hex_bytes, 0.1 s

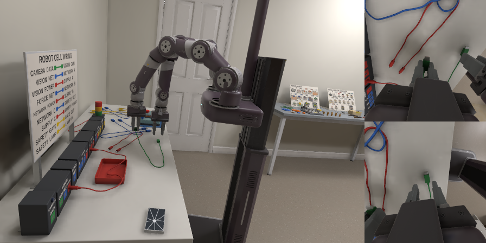R -84 460 1237, -1 100 0, 97 1 25, 36. L -204 427 1176, 1 100 0, 97 -1 25, 15. Base. Camera 1322, 3 29 96, 99 -12 0

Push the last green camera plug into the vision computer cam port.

7FA81A8498008008009D2800800800800800800FEA800800800
